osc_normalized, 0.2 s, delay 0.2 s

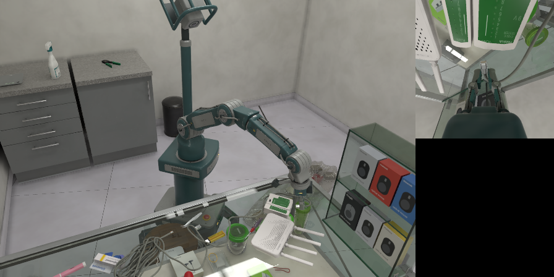R 618 -353 50, 21 1 -98, -5 100 0, 11. Base. Camera 587 -1352 937, -28 80 -53, 94 33 0

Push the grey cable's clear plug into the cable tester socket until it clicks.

[-0.010, 0.003, -0.032, 0.000, 0.000, 0.000, 0.99, 0.000, 0.000, 0.000]
